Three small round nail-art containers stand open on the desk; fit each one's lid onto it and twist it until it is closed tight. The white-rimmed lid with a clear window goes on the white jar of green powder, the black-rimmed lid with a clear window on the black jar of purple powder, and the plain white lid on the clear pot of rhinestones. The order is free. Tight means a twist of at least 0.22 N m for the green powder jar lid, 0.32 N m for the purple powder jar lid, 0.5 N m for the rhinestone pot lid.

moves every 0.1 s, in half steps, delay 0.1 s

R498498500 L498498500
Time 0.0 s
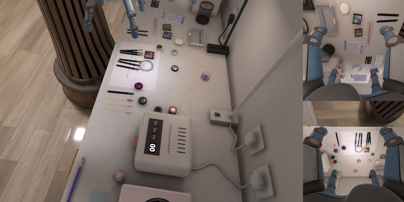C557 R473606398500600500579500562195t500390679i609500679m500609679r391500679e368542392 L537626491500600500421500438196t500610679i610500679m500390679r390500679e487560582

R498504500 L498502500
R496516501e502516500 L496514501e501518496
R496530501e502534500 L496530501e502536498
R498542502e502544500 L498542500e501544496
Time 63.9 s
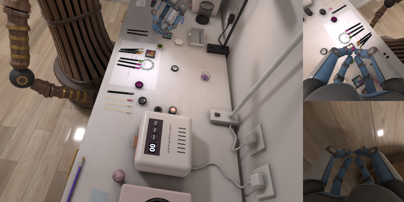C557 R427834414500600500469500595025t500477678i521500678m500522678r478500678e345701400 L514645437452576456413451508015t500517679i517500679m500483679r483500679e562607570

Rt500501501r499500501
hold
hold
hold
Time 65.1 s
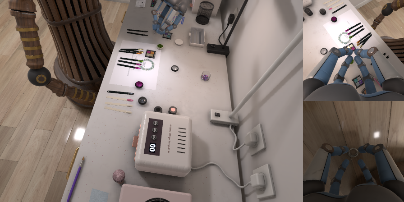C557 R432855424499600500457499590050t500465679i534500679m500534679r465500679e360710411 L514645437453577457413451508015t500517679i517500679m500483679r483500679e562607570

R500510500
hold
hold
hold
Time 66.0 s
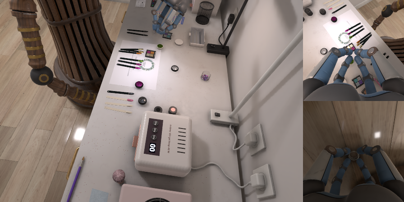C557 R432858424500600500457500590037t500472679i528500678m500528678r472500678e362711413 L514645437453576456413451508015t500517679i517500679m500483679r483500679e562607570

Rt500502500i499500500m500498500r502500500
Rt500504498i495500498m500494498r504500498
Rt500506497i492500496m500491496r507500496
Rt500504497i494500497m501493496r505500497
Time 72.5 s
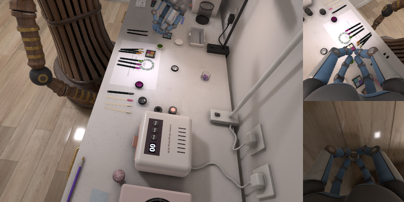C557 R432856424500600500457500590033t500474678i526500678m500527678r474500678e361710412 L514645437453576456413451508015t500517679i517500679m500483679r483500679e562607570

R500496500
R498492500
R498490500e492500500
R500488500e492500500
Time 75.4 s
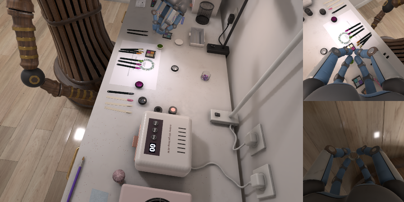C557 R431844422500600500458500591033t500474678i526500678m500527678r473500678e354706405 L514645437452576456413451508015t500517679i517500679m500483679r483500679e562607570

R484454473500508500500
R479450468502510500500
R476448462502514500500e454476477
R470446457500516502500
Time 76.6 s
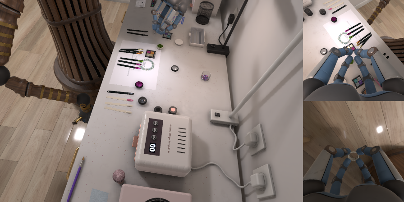C557 R412812396501600500490500599033t500474678i526500678m500527678r473500678e324688392 L514645437452576456413451508015t500517679i517500679m500483679r483500679e562607570

R476476473500512500500
R481480478500508500500
R486484483500506500500
R489488488500506500500i494499497m501494497r505502498
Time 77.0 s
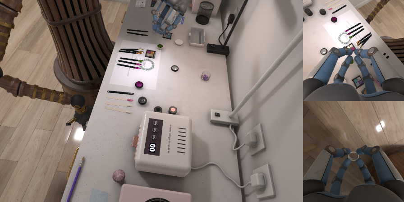C557 R408807390500600500498500600033t500474678i526500678m500527678r473500678e318684391 L514645437453577456413451508015t500517679i517500679m500483679r483500679e562607570

R492492491
R497496495
R500498498t500502499i495500498m501495498r504501499
Ri496500498m500496498r503501499
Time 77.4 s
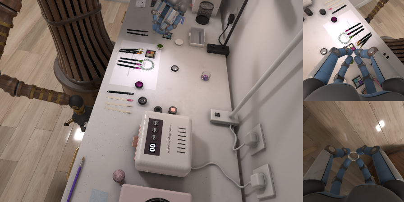C557 R406806388500600500500500600033t500474679i526499678m500526678r473500678e316683391 L514645437453577457413451508015t500517679i517500679m500483679r483500679e562607570

hold
hold
R500498502
R500494500
R500492500e501496504 Le502498498
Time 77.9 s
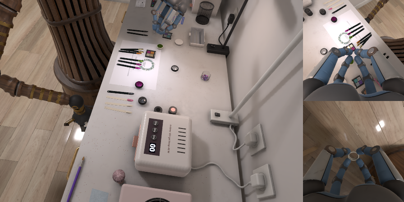C557 R406806389500600500500500600034t500473679i526500678m500527678r473500679e316683391 L514645437453577457413451508015t500517679i517500679m500483679r483500679e562607570

R498490500e501494506 L498500500
R498488500e502490502
R500486500e502488500 Le502496498
R500482500e504484499 Le500494500
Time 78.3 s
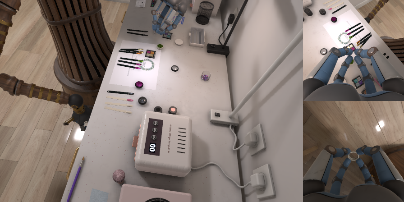C557 R406804388500600500500500600034t500473679i526500678m500527678r473500679e316681391 L513645437452576456413451508015t500517679i517500679m500483679r483500679e562607570

R500480500e504482499 Le500492500
R500480500i496501499r504500498e502480500 L498500502e500490500
R500476500e502478500 Le500490500
R498474500e502476500 Le500490498
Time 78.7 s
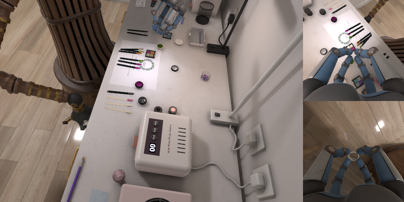C557 R406799388500600500500500600034t500473679i527500678m500527678r473500679e316677391 L513645437452576456413450508015t500517679i517500679m500483679r483500679e562605570

R498472500e502472500 Le500488498
R500470502e504470499 Le500488498
R500468500e504470499 Le500486498
R500466500e502468500 Le500484498
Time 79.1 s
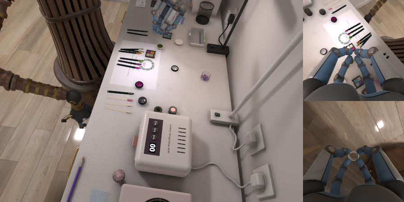C557 R406793388500600500500500600034t500473679i527500679m500527678r473500678e316671391 L513645437452576457413450508015t500517679i517500679m500483679r483500679e562602570

R500464500e502466500 Le500484498
R498462500e502464500 Le500484498
R498460500i495500497e502462500 Le500484498
R500460500e502462500 Le500482498
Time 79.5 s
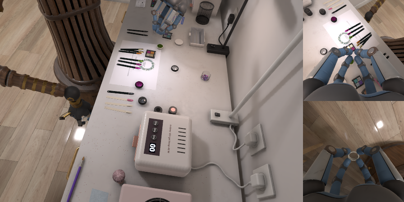C557 R406785388500600500500500600034t500473679i527500679m500527678r473500678e316663391 L514645437452576457414450508015t500517679i517500679m500483679r483500679e562598571

R500458502i494500498e502462500 Le500482498
R500456502i495500498e502460500 Le500484498
R500456500e502458500 Le498482498
R498456500e504458499 Le498480498
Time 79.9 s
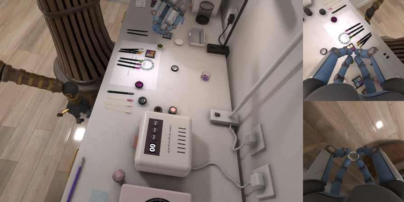C557 R406775388500600500500500600034t500473678i526500678m499527678r473500678e316654391 L514645437452576457413450508015t500517679i517500679m500483679r483500679e562594571

R498454500e502458498 Le498480498
R500454500e502458498 Le497482497
R500454500e502458498 Le497482497
R500458500e502460500 Le497482497
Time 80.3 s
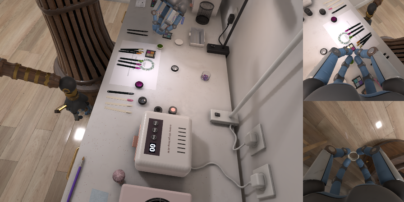C557 R406765388500600500500500600034t500473678i526500678m499527678r473500678e316645391 L514645437452576457413450508015t500517679i517500679m500483679r483500679e561590571

R498458500e502460500 Le497482497
R498458502e502460500 Le497482497
R498460502e504460499 Le497482497
R500460500e504460499 Le497480497
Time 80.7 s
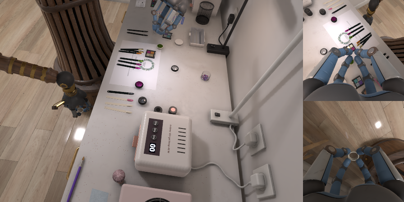C557 R406756389500600500500500600034t500473678i526500678m499527678r473500678e315635391 L513645437452576457414450508015t500517679i517500679m500483679r483500679e560586571

R500458500e504460499 Le497480497
R500458500e504460499 Le497482497
R498458500e504460499 Le495482495
R498456500e502458500 Le495480495
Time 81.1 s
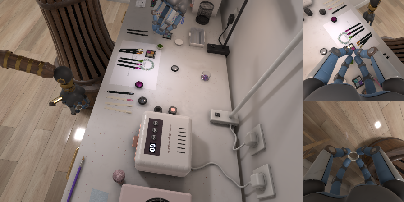C557 R406747388500600500500500600034t500473678i526500678m499527678r473500678e316626391 L514645437452576456413450508015t500517679i517500679m500483679r483500679e559582571

R500456502e502458500 Le495480495
R500456502e504460499 Le495482495
R500458500e504460499 Le495482495
R498458500e504460499 Le495480495
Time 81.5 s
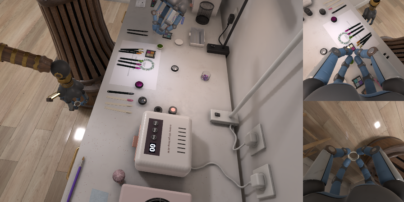C557 R406738389500600500500500600034t500473678i526500678m499527678r473500678e316617391 L514645437452576456414450508015t500517679i517500679m500483679r483500679e558578571

R498460500e504460499 Le495480495
R498462500e504462499 Le495480495
R500464500e504464499 Le494482493
R500464502e504464501 Le494482493
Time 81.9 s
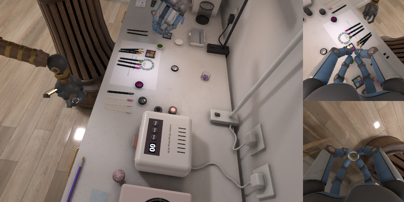C557 R406729388500600500500500600034t500473678i526500678m499527678r473500678e316608391 L513645437452576457414450508015t500517679i517500679m500483679r483500679e557573570

R498466502e506464501 Le494480493
R498468500e504466501 L498496502e494482493
R500470500e504472499 Le495486495
R500472500e502474500 Le497488495
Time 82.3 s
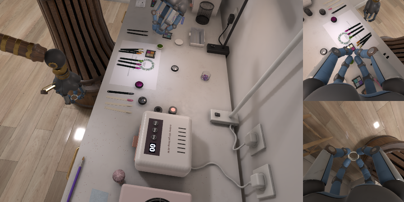C557 R406722388500600500500500600034t500473678i526500678m499527678r473500678e316600391 L513645437452576457414450508015t500517679i517500679m500483679r483500679e555569570

R498474500e502476500 Le497488495
R498476500e502478500 Le497490495
R498478500e504482499 Le497492495
R500480502e504484499 Le497492495
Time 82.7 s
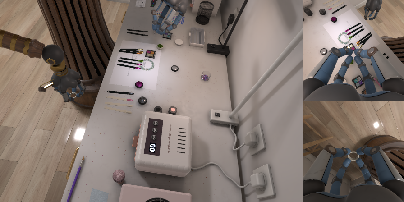C557 R406717388500600500500500600034t500473678i526500678m499527678r473500678e316594392 L514645437452576456413451508015t500517679i517500679m500483679r483500679e554567569

R500484502e503486497
R498486500e503488497 Le499494494
R498488500e502490500
R500490500e504494499
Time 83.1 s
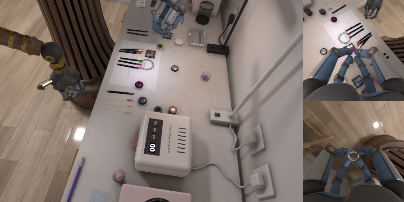C557 R406714388500600500500500600034t500473678i526500678m499527678r473500678e316591391 L514645437452576457413450508015t500517679i517500679m500483679r483500679e554565569

Re504498499
hold
hold
hold
R498492502 Lt500505500i505500500m500494500r495500500
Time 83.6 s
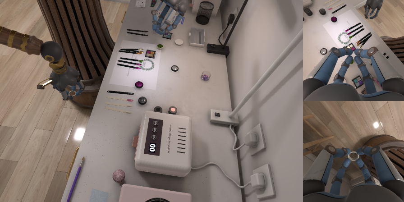C557 R406713388500600500500500600034t500473678i526500678m499527678r473500678e316590392 L514645437453577457413451508015t500517679i517500679m500483679r483500679e553565569

R498484500500502500500 Lt500511500i511500500m500489500r489500500
R498476500 Lt500515500i516500500m500484500r484500500
R498470502500502498500 Lt500512500i514500500m500487500r486500500
R498462502502502498500 Lt500507500
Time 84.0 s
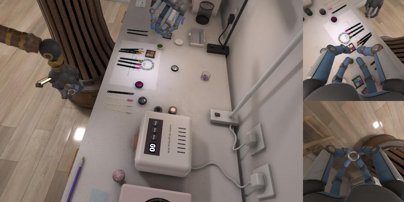C557 R406709388500600500501500600034t500473678i526500678m499527678r473500678e315589391 L514645437453577457413451508039t500530679i529500678m500471678r471500678e553565569

R498452500502502498500
R498442500503502497500
R500436502503504497500t499503499i494499498m502495498r504501498 Lm500499500
R500426500503504495500r505501498
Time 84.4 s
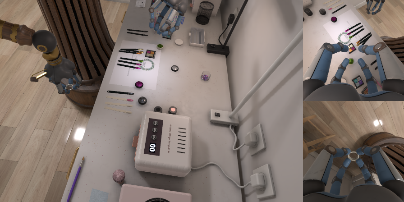C557 R406698388502600502503498600034t500473678i526500678m499527678r473500678e311584390 L514645437453577457413451508049t500535679i535500679m500466679r465500678e553565569

R500420502505506495500e471470496
R500414502509508492500i494500497m501495498e467470501
R502410502510508490500e465468501
R504408499512508487500e465466501
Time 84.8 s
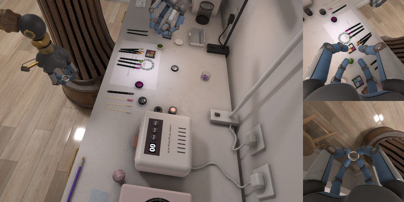C557 R407680389508600505508494600034t500473679i526499678m500527678r473500678e304577389 L514645437453577457413451508050t500535679i535500679m500465679r465500678e553564569

R506408501514510487500e466470505
R510408500517512484500
R514412499519514482500
R518420498522514479500
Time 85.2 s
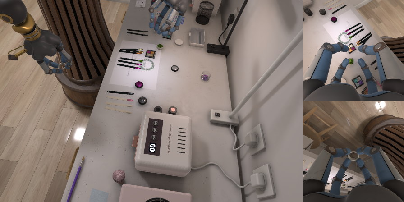C557 R409660389519597515515482597034t500474679i526499678m500527678r473500678e295570391 L514645437453577457413451508050t500535679i535500679m500465679r465500678e553565569

R522428499524516478500
R524438497526516478500
R528448498528514478500
R532456497528514478500i494501497m499495498
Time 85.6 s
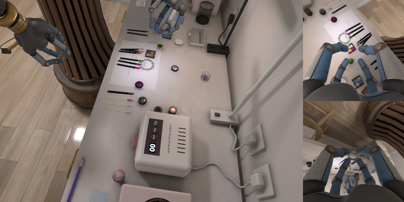C557 R415645389536589528521463590034t500474679i526499678m500527678r473500678e289569395 L513645437453577457413451508050t500535679i535500679m500465679r465500678e553565569

R532464495526514480500
R534472497526512480500 L500496500498500502500
R538476498528512480500 L502496500497500505500
R540480497529512482500 L504496501495500507500
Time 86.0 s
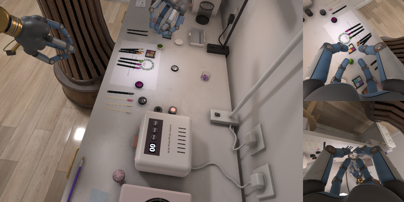C557 R423637388552575541522442578033t500474679i526500678m499527678r473500679e290576400 L514644437452576456414450508050t500535679i535500679m500465679r465500678e553565569

R542484497529512482500 L504494499494502510500
R547488500529510482500 L505492497490502512500
R551492499529510483500 L507490494487502515500
R553496501529510483500 L506490490486502519500
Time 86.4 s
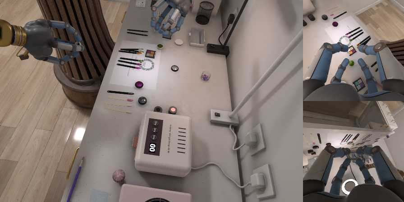C557 R433633388565557551519423561033t500474679i526500678m499527678r473500679e296587403 L515643436445569452418444512050t500535679i535500679m500465679r465500678e550570571

R558498502529508483500e551548507 L505490487484502522500
R564500503531508483500e560546503 L505492485482504520500
R568504504532508485500 L504492483482504520500
R575506506530506485500 L501492477480502521500
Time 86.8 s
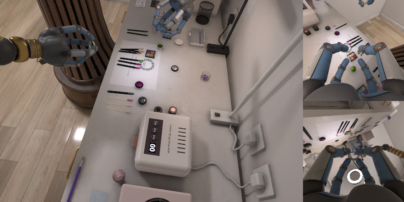C557 R447632388573535558512409540033t500474679i526500678m499527678r473500679e307597405 L516641433435553446428434522050t500535679i535500679m500465679r465500678e544581572

R582508509530504485500 L499494476480502521500
R585510514530504487500e582542503 L498494474479504519500
R586510518527504490500t499503498m502495498e580532501 L498494472479504519500
R584508519521504491500e576526502 L493494469478502519500
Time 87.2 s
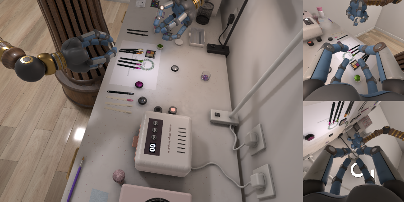C557 R466634390577514562504402518033t500474679i526500678m499527678r473500679e324607406 L516639427426534442440428534050t500535679i535500679m500465679r465500678e536593566

R578508520517504494500e572522501 L491494467477500517500
R570508522513504495500e562516501 L486496464479502517500
R562504521510502498500e553510499 L484496463479502515500
R552502522508502498500e544506497 L479496461480500512500
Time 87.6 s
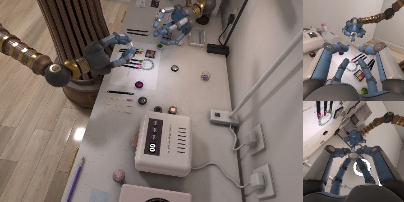C557 R483635395578503562500400505033t500474678i526500678m500527678r473500679e340612406 L514637419422513439451427547050t500535679i535500679m500465679r465500678e530602557

R543502519506502499500 L478498464486498511500
R534500515 L478498472490500508500
R528500514502502502500t499502499i495500498m500496498r504500498 L479498480493500504500
R519500510i496500499 L485498487
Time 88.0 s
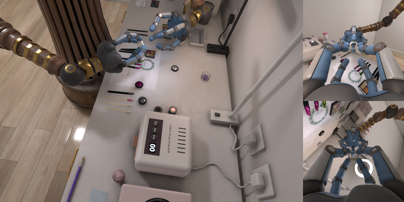C557 R492636398579500562499400501033t500474678i526500678m500527678r473500679e348613406 L510636411421501439456429555050t500535679i535500679m500465679r465500678e524607548

R512500508 L488498492e502498491
Rr503501499 Le505496493
hold
L498498500
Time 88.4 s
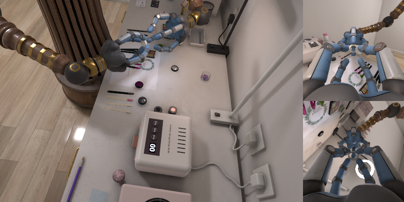C557 R495636400579500561500400500034t500474678i526500679m500527678r473500678e350613406 L508636410421501438456429555050t500535679i535500679m500465679r465500678e524608546

hold
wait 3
R497496503
hold
hold
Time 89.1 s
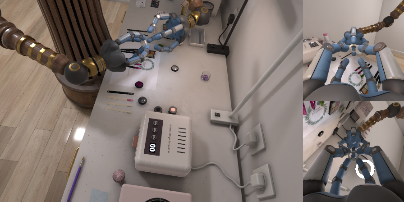C557 R495636400579500561500400500034t500474678i526500678m500527678r473500679e350613406 L508636410421501438456429555050t500535679i535500679m500465679r465500678e524608546

hold
L496498499
L491498496
L484496491
L479496488
L474498485
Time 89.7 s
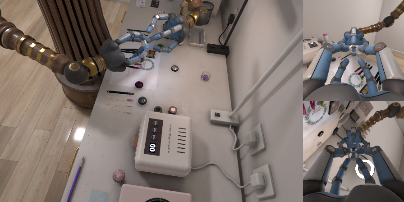C557 R495636400579500561500400500034t500474678i526500678m500527678r473500679e350613406 L506636408421501438456429555050t500535679i535500679m500465679r465500678e523608545

L471498482e497502484
L473498481e499502484
L479498486e499502486
Rt500502500i495499498 L484498491e498502490
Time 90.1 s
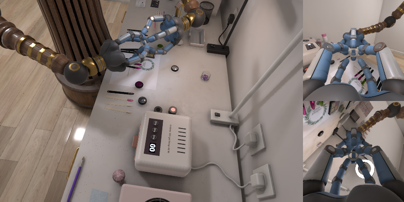C557 R495636400579500561500400500034t500474678i526500678m500527678r473500679e350613406 L501636404421501438456429555050t500535679i535500679m500465679r465500678e522609543

L489498494e498500490
Le500500492
L498498500
hold
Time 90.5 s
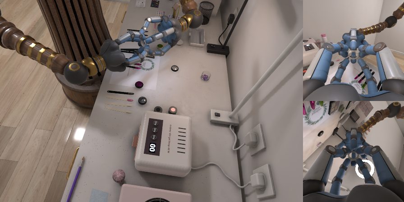C557 R495636400579500561500400500034t500473679i526500678m500527678r473500679e350613406 L499636403421501438456429555050t500535679i535500679m500465679r465500678e522609542

hold
Lt500498500i498500500m500502500r502500500
Lt500492500i492500500m500508500r507500500
Lt500489500i489500500m500511500r511500500
Lt500498499i497500499m500503499r502500499
Lt500495498i493500497m500507497r507500497
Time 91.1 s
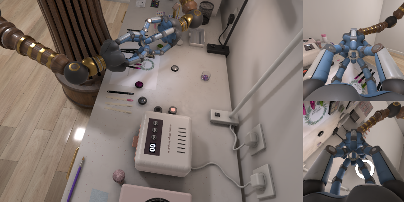C557 R495636400579500561500400500034t500473679i526500678m500527678r473500679e350613406 L499636403421501438456429555037t500528679i529500679m500471679r471500679e522609542

Ri495501498m501497499 Lt500500501i496500500m499500500r503500500
Lt500498500i498500500m500502500r502500500
Lt500497498i495500498m500506498r504500498
Lt500496497r505500497
Lt500495498i494500497m500507497r506500497
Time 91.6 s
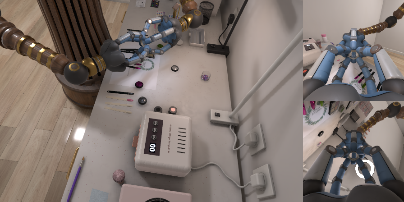C557 R495636400579500561500400500034t500473679i526500678m500527678r473500679e350613406 L499636403421501438456429555032t500525678i525500678m500474678r474500678e522609542

Lt500496499m500506498r505500498
hold
hold
Lt500497499i496500499m500504499r504500499
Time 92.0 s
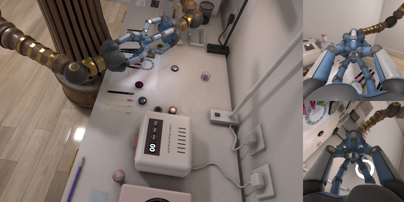C557 R495636400579500561500400500034t500474679i526500678m500527678r473500679e350613406 L499636403421501438456429555030t500525678i525500678m500475678r475500677e522609542

Lt500499499i499500499m500501499r501500499
Lt500501500i501500500m500499500r499500500
Lt500501500i501500500
Lt500502500i502500500m500498500r498500500
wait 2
Lt500501500m500499500
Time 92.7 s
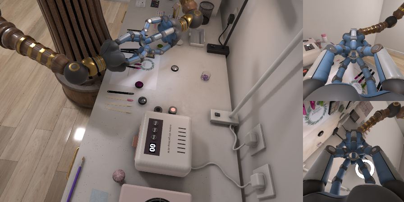C557 R495636400579500561500400500034t500474679i526500678m500527678r473500679e350613406 L499636403421501438456429555036t500528678i527500678m500472678r472500677e522609542

Lt500502500i502500500m500498500
Li502500501r499500501
hold
L498498500t500501501r498500501
L496498499
hold
L496498499
hold
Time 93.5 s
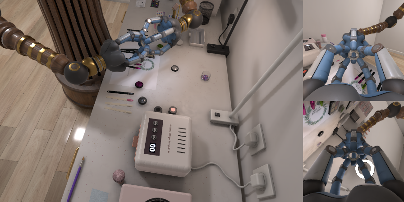C557 R495636400579500561500400500034t500474679i526500678m500527678r473500679e350613406 L498636402421501438456429555040t500530679i529500679m500471678r470500679e522609542

hold
hold
Lt500494499i495500500m500504500r504500500
hold
Lt500495500i495500500r505500500
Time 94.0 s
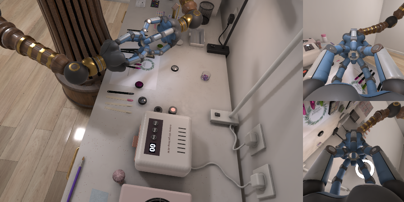C557 R495636400579500561500400500034t500474679i526500678m500527678r473500679e350613406 L498636402421501438456429555035t500527679i527500679m500472679r472500679e522609542

Lt500499499i498500499m500501499r501500499
Lt500497498i494500497m500505497r505500497
Lt500495497i492500496m500507497r507500496
hold
Li493500497
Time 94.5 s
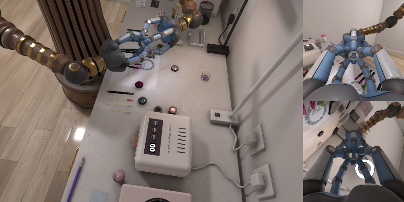C557 R495636400579500561500400500034t500474679i526500678m500527678r473500679e350613406 L498636402421501438456429555033t500526678i525500679m500474678r473500678e522609542

hold
Ri496500498m499497499r504499498
hold
Rt500501499i498500499m500498499r502500499
Rt500501500i499500500m501500500r500501500
Rt500499500i501500500m501501500r499501500
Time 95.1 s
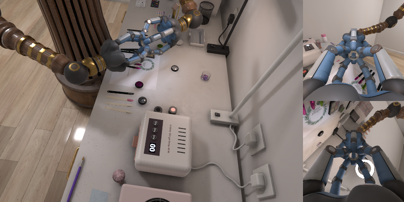C557 R495636400579500561500400500034t500473679i526500678m499527678r473499679e350613406 L498636402421501438456429555032t500526678i525500679m500474678r474500678e522609542

Rt500498500i502500500m500502500r498500500
Rt500497500i502500500m500503500r497500500
Rt500497500i503500500m500503500r497500500
Rm500501500r498500500
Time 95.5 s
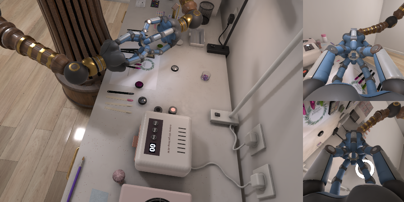C557 R495636400579500561500400500038t500471679i528500679m500529678r471500679e350613406 L498636402421501438456429555032t500526678i525500679m500474678r474500678e522609542

Rm500501500
Rt500499500i501500500
Ri501500500
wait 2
R496498499
R491498496
R484498491
